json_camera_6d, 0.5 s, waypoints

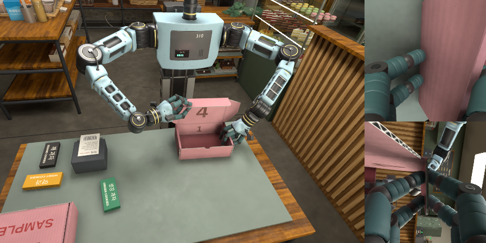R 18 -73 887, 83 -35 43, -2 -79 -61, 0, tips 19 -5 128, 19 7 131, -19 6 131, -19 -6 130. L 211 96 1028, -56 68 47, -80 -31 -51, 19, tips 18 28 130, 19 -7 128, -19 -10 129, -19 27 130. Base. Camera 776, 7 -74 -67
{"right": {"position": [0.018, -0.073, 0.887], "rotation": [-0.558, -0.498, 0.664, -0.018, -0.792, -0.610], "gripper": 0.000, "thumb": [0.019, -0.005, 0.128], "index": [0.019, 0.007, 0.131], "middle": [-0.019, 0.006, 0.131], "ring": [-0.019, -0.006, 0.130]}, "left": {"position": [0.211, 0.096, 1.028], "rotation": [0.203, 0.663, -0.721, -0.804, -0.308, -0.509], "gripper": 0.019, "thumb": [0.018, 0.028, 0.130], "index": [0.019, -0.007, 0.128], "middle": [-0.019, -0.010, 0.129], "ring": [-0.019, 0.027, 0.130]}, "base": [0.000, 0.000, 0.000]}

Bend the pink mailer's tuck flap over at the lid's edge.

{"right": {"position": [0.018, -0.061, 0.904], "rotation": [-0.532, -0.752, 0.388, 0.043, -0.482, -0.875], "gripper": 0.000, "thumb": [0.019, 0.018, 0.112], "index": [0.019, -0.035, 0.095], "middle": [-0.019, -0.034, 0.097], "ring": [-0.019, 0.033, 0.097]}, "left": {"position": [0.210, 0.099, 1.032], "rotation": [0.203, 0.664, -0.720, -0.800, -0.311, -0.513], "gripper": 0.017, "thumb": [0.018, 0.027, 0.130], "index": [0.019, -0.006, 0.127], "middle": [-0.019, -0.009, 0.129], "ring": [-0.019, 0.024, 0.130]}, "base": [0.000, 0.000, -0.001]}
